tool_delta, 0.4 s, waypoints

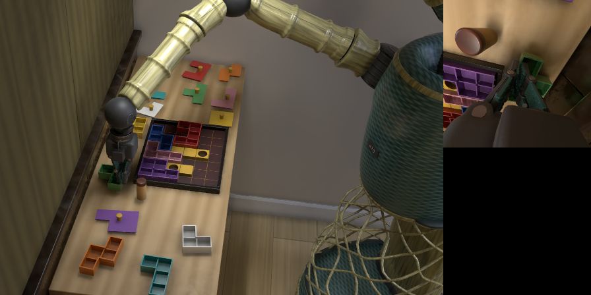R -201 1253 1306, 0 100 0, -99 0 14, 2. Camera 1291, 5 65 76, 100 -7 0

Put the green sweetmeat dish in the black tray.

R487479456499499484498
